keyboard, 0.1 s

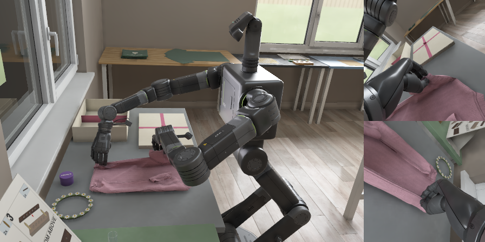R -312 771 1224, -10 99 13, 1 13 -99, 0, tips 17 45 121, 21 59 125, 4 54 124, -13 52 121, -27 54 110. L -43 728 1265, -3 97 23, 14 24 -96, 0, tips 18 -45 122, 23 -59 126, 5 -56 125, -13 -51 122, -27 -53 109. Base. Camera 812, 2 41 91, 100 -5 0

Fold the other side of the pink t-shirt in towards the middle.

R> s3 i1 L> d1 r1 s5 i2
